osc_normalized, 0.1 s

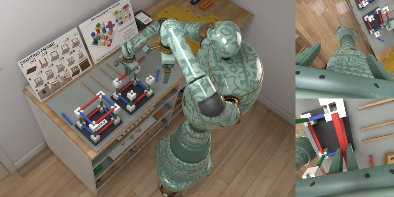R 454 -232 198, 0 0 -100, 70 -71 0, 11. L 326 123 674, 0 0 -100, 0 -100 0, 110. Base. Camera 508 889 1612, -10 -55 -83, -100 5 9

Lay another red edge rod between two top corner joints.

[-0.003, -0.004, -0.004, 0.000, 0.000, 0.000, 1.00, 0.000, 0.000, 0.000, 0.000, 0.000, 0.000, -1.00, 0.000, 0.000, 0.000]
